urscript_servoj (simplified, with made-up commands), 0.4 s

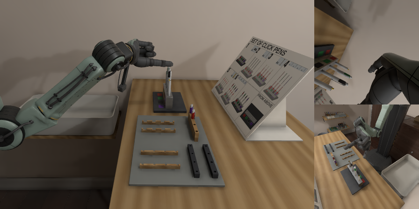R joints -5 21 109 54 -63 -121, 732 218 1021, 95 25 -17, -24 97 4, 79, tips 20 -11 148, 19 121 149, 8 53 89, -14 48 79. Torso joints 541. Camera 544 -578 1225, 20 88 -43, 98 -21 3
servoj([-0.0916, 0.3629, 1.8938, 0.9435, -1.0965, -2.1159])
rq_move(80)
set_thumb([0.020, -0.011, 0.148])
set_index([0.019, 0.121, 0.149])
set_middle([0.008, 0.053, 0.089])
set_ring([-0.014, 0.048, 0.079])
set_torso([0.541])

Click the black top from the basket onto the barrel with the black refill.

servoj([-0.1491, 0.3715, 1.9366, 0.7297, -1.0660, -1.8125])
rq_move(132)
set_thumb([0.020, 0.005, 0.149])
set_index([0.020, 0.103, 0.150])
